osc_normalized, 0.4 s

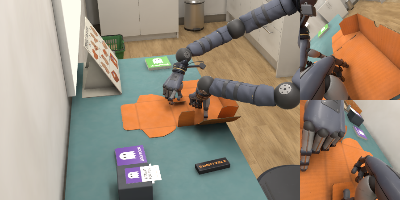R 665 -70 17, 8 11 -99, 53 84 14, 26, tips 19 18 106, 16 75 108, 6 44 74, -10 41 66, -22 39 60. L 560 23 13, 1 -1 -100, -4 100 -1, 70, tips 15 12 122, 15 -103 124, 6 -44 74, -10 -41 66, -22 -39 60. Base. Camera 876 1505 952, -5 -87 -50, -100 9 -4

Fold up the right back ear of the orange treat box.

[0.006, -0.028, 0.069, 0.000, 0.000, 0.000, 0.44, -0.020, 0.002, 0.000, 0.000, 0.000, 0.000, 0.000, 0.000, 0.000, 0.000, 0.000, 0.000, 0.000, 0.000, 0.000, 0.000, 0.000, 0.000, 0.000, 0.000, 0.000, -0.14, 0.000, 0.000, 0.000, 0.000, 0.000, 0.000, 0.000, 0.000, 0.000, 0.000, 0.000, 0.000, 0.000, 0.000, 0.000, 0.000, 0.000, -0.002]
